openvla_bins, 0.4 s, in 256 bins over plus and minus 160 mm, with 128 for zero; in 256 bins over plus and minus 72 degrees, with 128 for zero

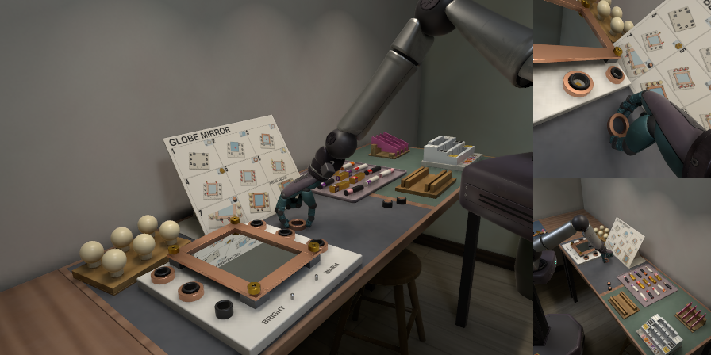R 79 118 999, 5 95 30, -98 -1 20, 41, tips 15 17 124, 24 73 125, 7 73 125, -10 40 65, -21 39 58. Base. Camera 436, -6 -95 -31

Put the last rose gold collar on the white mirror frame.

125 106 97 128 128 128 67 128 130 128 128 127 128 127 126 128 128 128 126 128 128 127 128 128 128
